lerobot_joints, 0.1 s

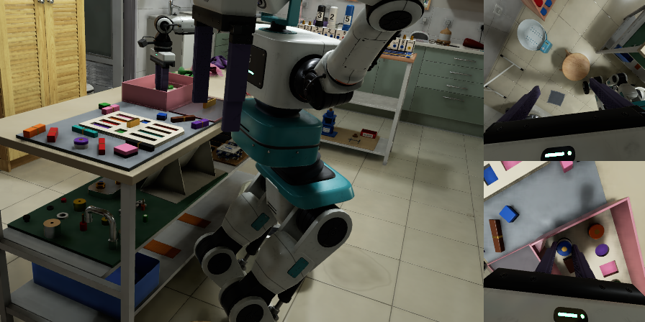R joints 72 116 -77 110 -84 85 -15, 235 -575 57, 0 0 -100, 17 -99 0, 38. L joints -13 132 22 75 129 -103 2, 405 472 324, 0 0 -100, 0 -100 0, 128. Torso joints 256. Base. Camera 629 1069 508, -39 -84 -38, -92 38 10
{"right_j1.pos": 72.4, "right_j2.pos": 115.8, "right_j3.pos": -76.7, "right_j4.pos": 110.1, "right_j5.pos": -83.7, "right_j6.pos": 85.1, "right_j7.pos": -14.8, "right_grip.pos": 30, "left_j1.pos": -13.1, "left_j2.pos": 131.6, "left_j3.pos": 21.9, "left_j4.pos": 74.7, "left_j5.pos": 128.6, "left_j6.pos": -103.3, "left_j7.pos": 2.4, "left_grip.pos": 100, "t1.pos": 255.8, "forward.pos": 0.0, "left.pos": 0.0, "turn_left.pos": 0.0}

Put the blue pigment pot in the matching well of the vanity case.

{"right_j1.pos": 72.2, "right_j2.pos": 115.8, "right_j3.pos": -77.1, "right_j4.pos": 110.1, "right_j5.pos": -83.8, "right_j6.pos": 84.5, "right_j7.pos": -14.8, "right_grip.pos": 27, "left_j1.pos": -13.1, "left_j2.pos": 131.6, "left_j3.pos": 21.9, "left_j4.pos": 74.7, "left_j5.pos": 128.6, "left_j6.pos": -103.3, "left_j7.pos": 2.4, "left_grip.pos": 100, "t1.pos": 255.8, "forward.pos": -0.3, "left.pos": 0.1, "turn_left.pos": 0.0}
